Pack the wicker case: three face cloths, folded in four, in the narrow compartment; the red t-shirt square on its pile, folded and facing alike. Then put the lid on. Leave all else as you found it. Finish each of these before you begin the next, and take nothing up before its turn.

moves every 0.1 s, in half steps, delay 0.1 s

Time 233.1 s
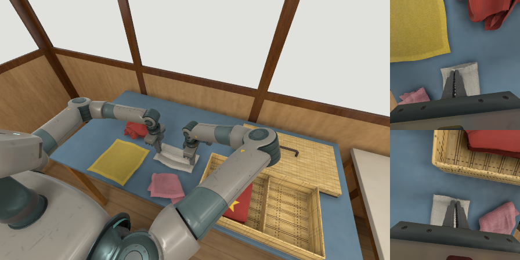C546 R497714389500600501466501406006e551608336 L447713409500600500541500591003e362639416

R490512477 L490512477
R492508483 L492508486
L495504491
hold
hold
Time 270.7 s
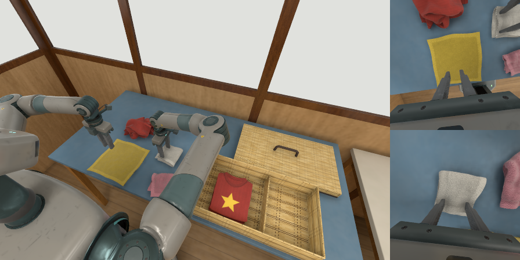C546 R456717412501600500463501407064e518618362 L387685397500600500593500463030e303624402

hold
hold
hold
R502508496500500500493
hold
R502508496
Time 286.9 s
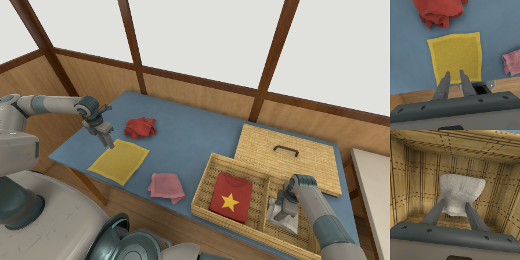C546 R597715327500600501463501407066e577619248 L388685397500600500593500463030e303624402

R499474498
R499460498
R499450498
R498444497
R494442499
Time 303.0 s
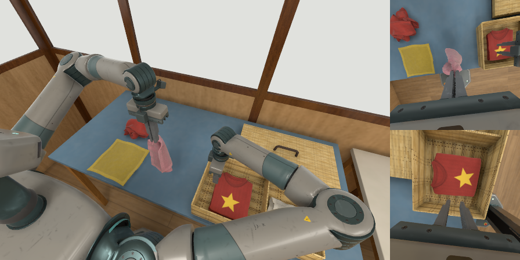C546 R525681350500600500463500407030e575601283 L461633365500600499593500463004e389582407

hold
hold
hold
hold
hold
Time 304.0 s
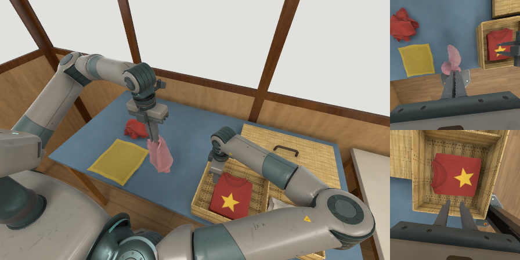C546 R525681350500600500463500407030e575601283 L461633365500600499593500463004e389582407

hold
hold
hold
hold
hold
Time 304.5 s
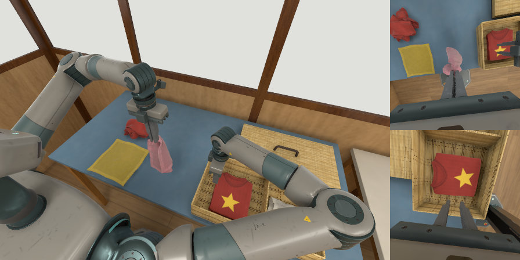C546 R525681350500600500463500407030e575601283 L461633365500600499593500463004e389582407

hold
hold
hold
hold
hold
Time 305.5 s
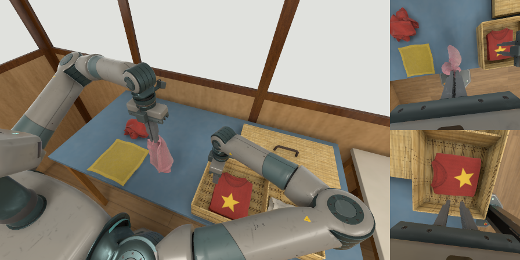C546 R525681350500600500463500407030e575601283 L461633365500600499593500463004e389582407

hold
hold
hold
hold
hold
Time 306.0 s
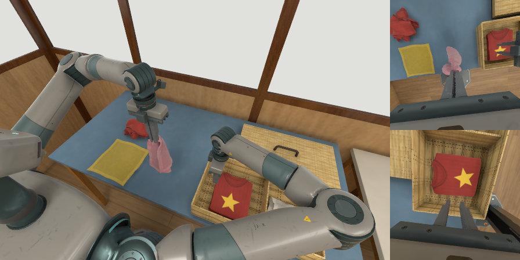C546 R525681350500600500463500407030e575601283 L461633365500600499593500463004e389582407

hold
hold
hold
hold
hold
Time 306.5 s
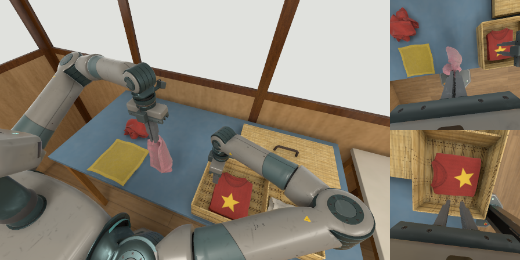C546 R525681350500600500463500407030e575601283 L461633365500600499593500463004e389582407

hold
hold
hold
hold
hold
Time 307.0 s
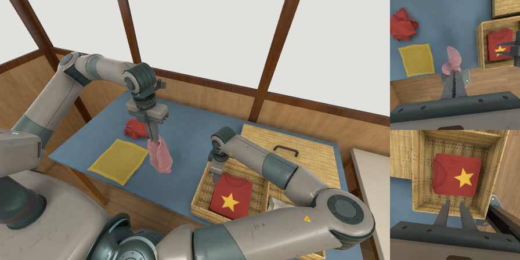C546 R525681350500600500463500407030e575601283 L461633365500600499593500463004e389582407

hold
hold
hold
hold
R497496500501500502500
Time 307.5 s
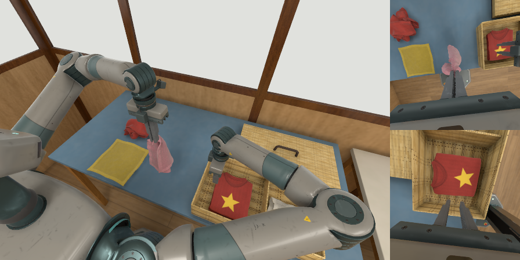C546 R525681350500600500463500407030e575601283 L461633365500600499593500463004e389582407

R496496501501500502503 L496498501502498499500
R491494502 L496498501502496499500
R490494503501500502500 L496498501500492500500
R486492505501500504500 L494498502500490500500
R486490505502500506500 L494498502500488500500
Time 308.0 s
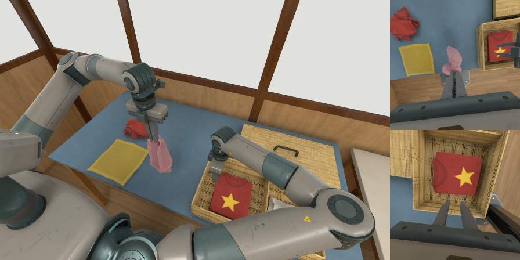C546 R524680351499600501463501407033e575601283 L461633365500600500594500466004e388581407

R485488507503500508500 L492496503500486500500
R483486508503500508503 L492496503500482500500
R480486510505500509500 L492496506500478500500
R477486513505500509500 L492498506500476500500
R476486511505500509500 L490498507500474500500
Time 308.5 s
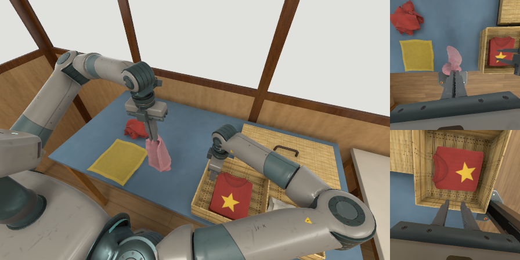C546 R520678353493600504463501407036e576601283 L460633367500600500598500479004e387580407

R476484511505500509503 L490498507500474500500
R474484512504500512500 L490496507502470499500
R473484514504500512500 L490496507502468499500
R474484515504500512500 L489496509500466500500e486486498
R473484514504500512500 L489496509500466500500
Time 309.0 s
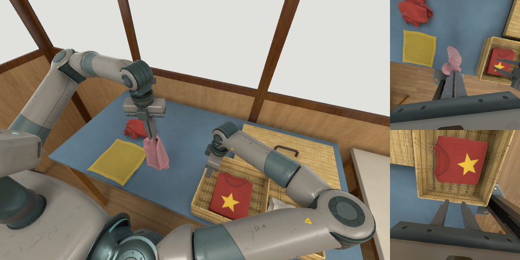C546 R516675356485599506462500407039e576602283 L458633368500600500600500501004e384578407

R471484515506500511500 L487496510500464500500
R471484515507500512503 L487496510500462500500
R473486514507500512500 L487496510500460500500
R474486515505500514504 L489496511500460500500
R474490512504500512500 L489496511500458500500
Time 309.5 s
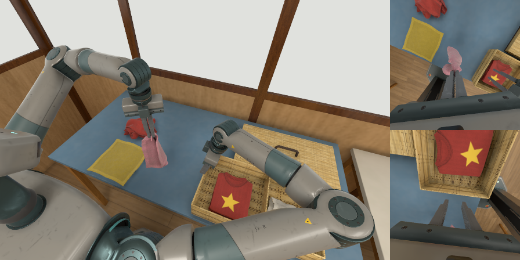C546 R510672359476597510462501407044e576602283 L456632371500600500596500528004e380576407

R474490512504500512500e498498507 L487496513500456500500
R474492512505500509500 L487496513500456500500
R474490512505500509500 L486496511500456500500e481482495
R476494511505500509500 L486496511500454500500
R477494510504500512503 L485494514500452500500
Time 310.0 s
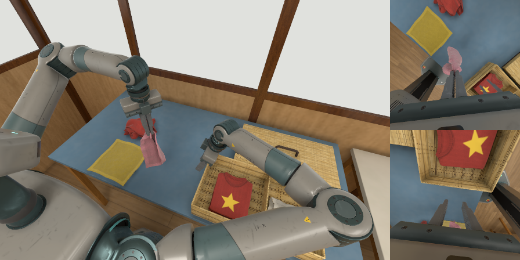C546 R505671362469594513462501407044e575602284 L454632374500600500582500557004e376572406

R477496510504500512500 L485494514500452500500
R476496511506500511500 L485496514500452500500
R474496512505500509500 L485496514502452499500
R473494511505500509500 L485496514502450499500
R473494511504500512500 L485494514500450500500
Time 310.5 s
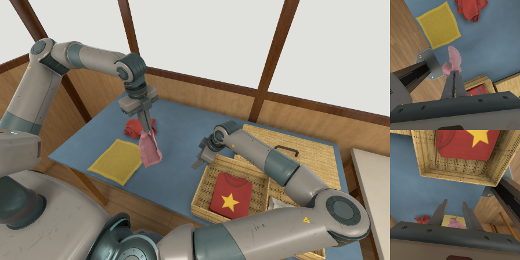C546 R501670365462591516462501407047e576604285 L452631377500600500557500582004e371569405

R473496511504500512500 L485496514500450500500e484482492
R473496514505500514500 L485494514500450500500
R473496514507500512503 L485496514500450500500
R470496513507500512500 L485496514500450500500
R470496513506500511500 L485496514500452500500
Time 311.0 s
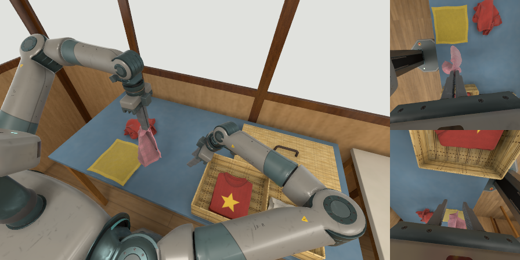C546 R495670368453586519462501407050e576606285 L449631380500600500523500597004e367566404

R470496513504500512500 L485494514500452500500
R471496512505500514500 L485496514500452500500
R471496512505500514500 L485496514500452500500e485482491
R471496512505500514500 L487496513500452500500
R471496512505500514500 L486494511500452500500
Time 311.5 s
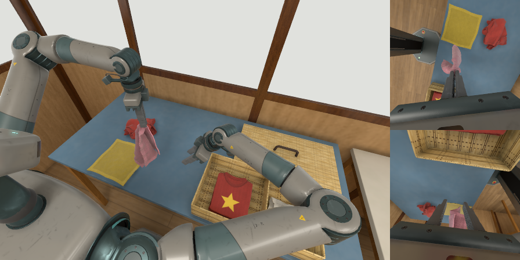C546 R490670371446581522463500407050e576609287 L447630383500600500488500599004e364562402

R470496513505500514503 L486494511500454500500
R470496513505502514500 L487494513500454500500
R471496512506500511500 L487496513500456500500
R471496512506500511500 L487496513500456500500
R473496511506500511504e499508511 L486496511500458500500e489486489
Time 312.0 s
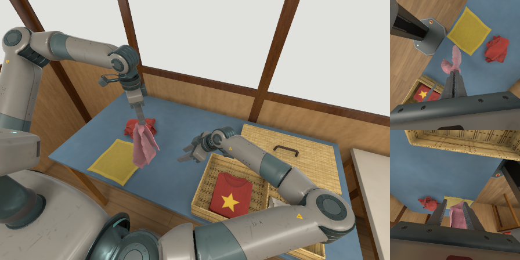C546 R484669373439575525462500407050e576612288 L444629386500600500456500590004e361560401

R473496511504500512500 L486496511500458500500
R473496511504500512500 L487496510502460499500
R473498511504500512500 L487496510502462499500
R474498512506500511500 L489496509501464502500
R477498510505500509500 L489498509500466500500
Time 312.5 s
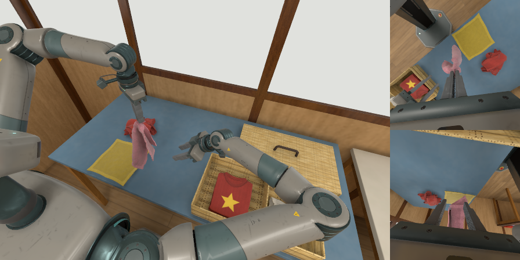C546 R479669376432568528462500407054e575614290 L442629389500600500432500573004e358556398

R477496510505500509503 L490496510500466500500
R478496507505500509500 L489496509500468500500
R478496507505500509500 L489496509500470500500
R480498507503500508500 L490496507500472500500
R482498506503500508500 L492496506500474500500
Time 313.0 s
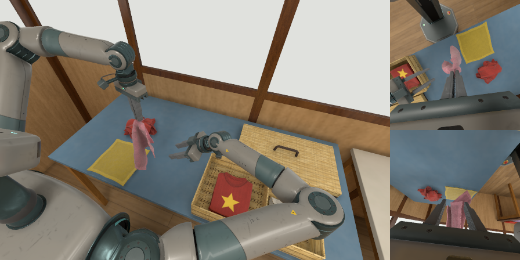C546 R475669378428563529462500407057e575617292 L441629391500600500417500556004e356555397

R482498506503500508500 L494498505500478500500e498490494
R484498505 L494498505500480500500
R486496505502500506500 L492498503500482500500
R488498504502500506503 L492496503500484500500
R490498503 L492498503500486500500
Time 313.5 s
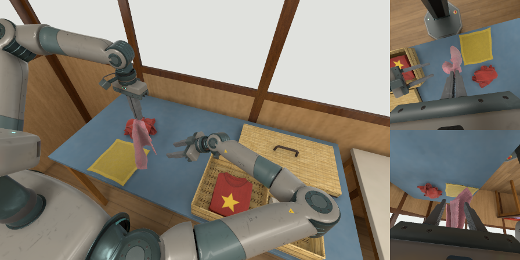C546 R472668380425559530462500407060e575620293 L440628392500600500410500543004e355553396

R490498503 L494498502500488500500
R491498502501500502500 L496498501
L497498500500494500500
hold
hold
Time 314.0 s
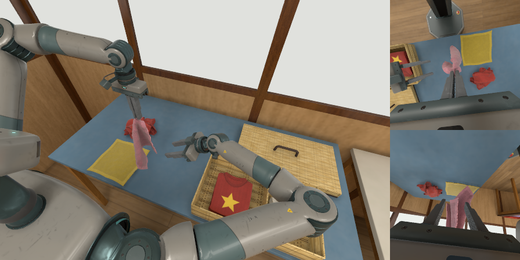C546 R471669380424557531463500407060e575620294 L439628393500600500407500537004e355553395

hold
hold
hold
hold
hold
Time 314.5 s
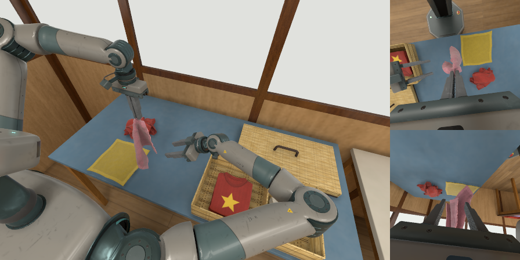C546 R471669380424557531462500407060e575620293 L439628393500600500407500537004e355553395

hold
hold
hold
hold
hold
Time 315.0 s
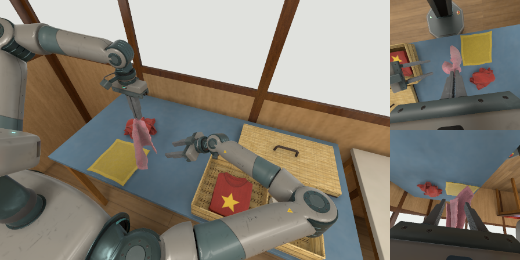C546 R471669380424557531462500407060e575620293 L440628393500600500407500537004e355553395

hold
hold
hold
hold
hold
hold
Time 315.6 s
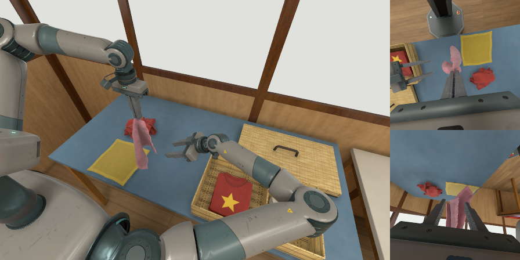C546 R471669380424557531462500407060e575620293 L440628393500600500407500537004e355553395

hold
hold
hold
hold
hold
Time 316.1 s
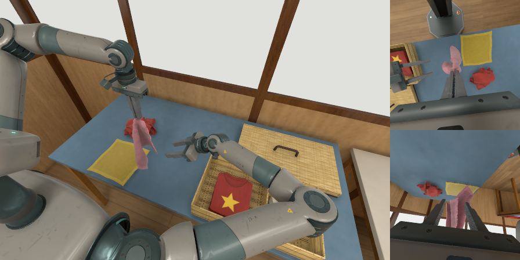C546 R471669380424557531462500407060e575620293 L440628393500600500407500537004e355553395

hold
R492500499502502503497
R484502502503502508500
R472508504505500514500
R461512505508500517500
R452516507509500521500
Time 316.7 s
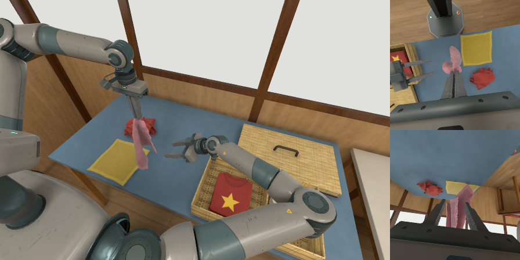C546 R469669381422554532462500408060e575623294 L439628393500600500407500537004e355553395

R449518509509500521500
R449518509507500520493
R451518512507500515500
R454514513e488530530
R460514513504500505500e485514537
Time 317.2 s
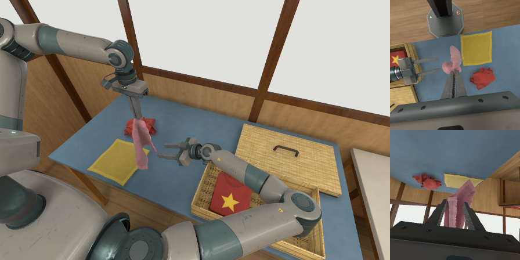C546 R458674383415540535462500407052e572635298 L440628393500600500407500537004e355553395

R460512513502500503500
R463512514
R463512511
R467512510501500502497
R473508508
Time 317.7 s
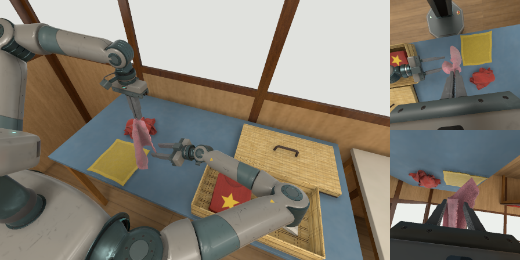C546 R450677386414538535462500407052e569636306 L439628393500600500407500537004e355553395

R481506505
hold
R493500500
hold
hold
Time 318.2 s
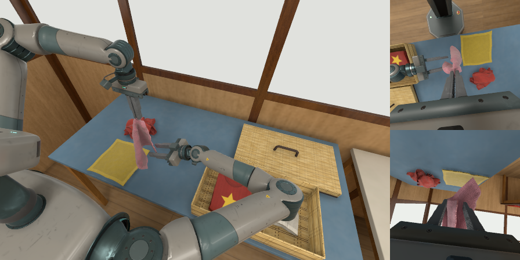C546 R448678387414537535462500407049e568636308 L439628393500600500407500537004e355553395

hold
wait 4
R499498498500500500492
hold
hold
hold
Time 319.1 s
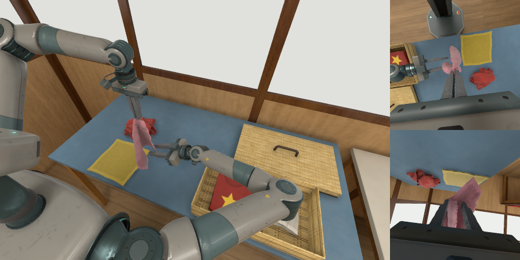C546 R448678387414537535462500407041e568637308 L439628393500600500407500537004e355553395

R497498500500500500491
hold
R497498502500500500491
R497498502
R497498502500502500491
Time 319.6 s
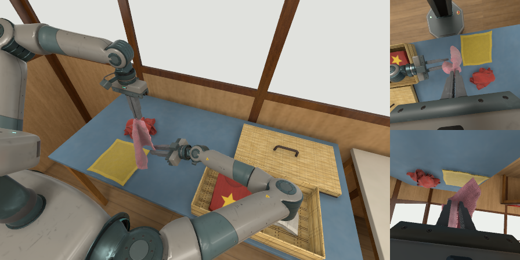C546 R448678388414537535462500407023e568637309 L439628393500600500407500537004e355553395

hold
R497498500
hold
hold
R499498498499500498493
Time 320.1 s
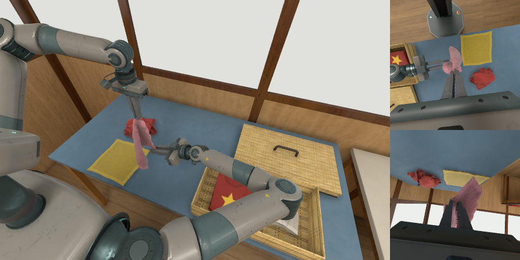C546 R447678388414537536462500408014e568636309 L439628393500600500407500537004e355553395

R499498498499500498493
R497498500500500500495
R496498498
hold
hold
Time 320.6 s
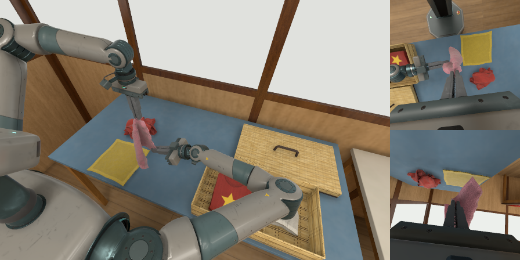C546 R447678388414537536462500408003e568636309 L439628393500600500407500537004e355553395

hold
hold
hold
hold
hold
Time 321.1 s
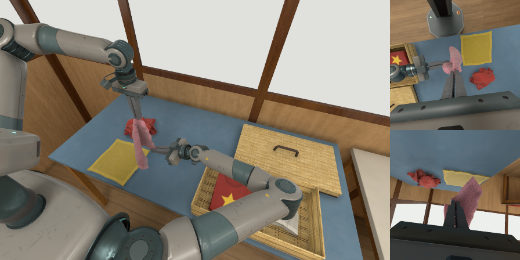C546 R447678388414537536462500408003e568636309 L439628393500600500407500537004e355553395

hold
hold
hold
hold
R502498496500500497500
R508498494498500494500 L496500498
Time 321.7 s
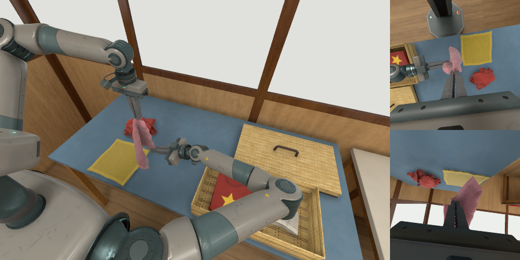C546 R447678388414537536462500408003e568636309 L439628393500600500407500537004e355553395

R518496491497500490500 L496504498
R526494488493498485500 L498506497
R535492486493500480500 L499508498
R539490482490500477500 L499510498
R544490481490500475500 L499512498
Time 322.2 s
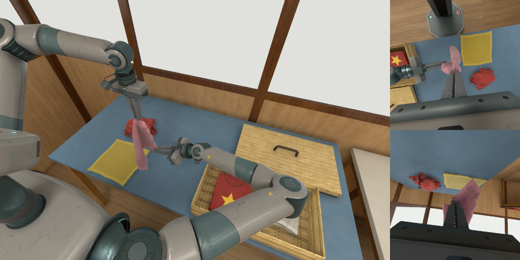C546 R453677386418546534462500408003e570626308 L439630393500600500407500537004e355553396

R545490480490500475500 L498514497
R545490483490500475500 L496514498
R544490481490500475500e499436496 L496514498
R542488483490500475500e498440497 L497514500
R539486482490500475500e496442498 L497516500
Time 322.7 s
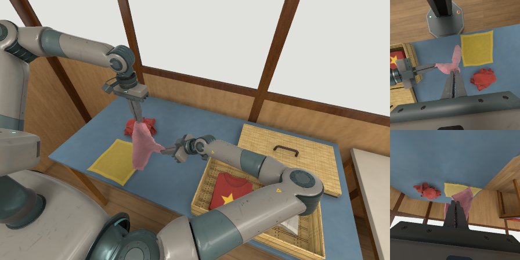C546 R462675382428562530462500408003e571612305 L439633392499600500407500537004e355554397

R541484481489500476500 L499518498
R542480483488500474500 L499518498
R542476483489500473500 L498520497
R542476483489500473500 L496520498
R539474482489500473500 L496520498
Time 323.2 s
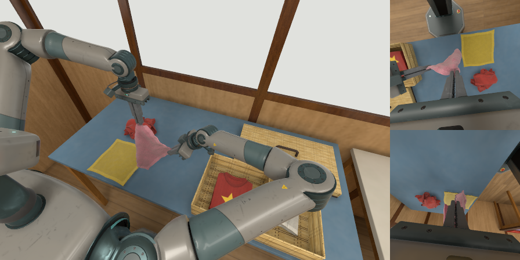C546 R472672379441577525462500408003e570601303 L439637392499600500407500537004e356556398

R537474482489498473500 L497520500
R533472484489498473500 L499520498
R530470487490500475500e479442511 L499518498
R527468489490500475500e477442515 L499518498e504508502
R523464490490500475500 L496516498
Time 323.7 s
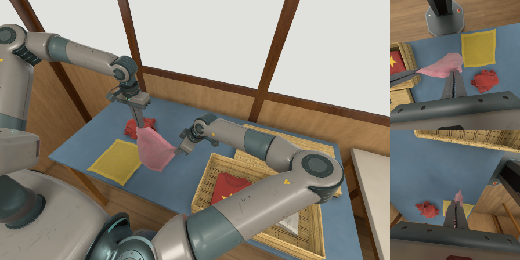C546 R479667376455587519462501407003e568592304 L439641393500600500407500537004e356558399

R521460491489500473500 L496516498502500499500
R521454491489500473500 L497518500
R518452491489500473500 L499518498
R518452491489500473500 L499516498
R517456492489500476500 L498514497
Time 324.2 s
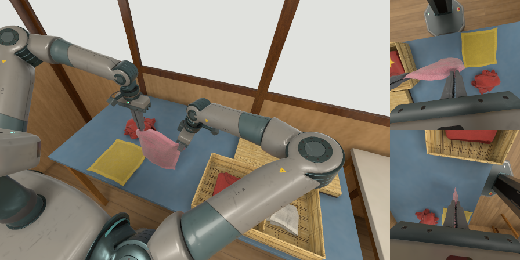C546 R485658374474596512463501407003e561577308 L439646393500600500407500537004e357559400

R512460493491500479500 L499512498
R509468495493500485500 L499508498
R506478495496500488500 L499506498
R503488498
R500494497
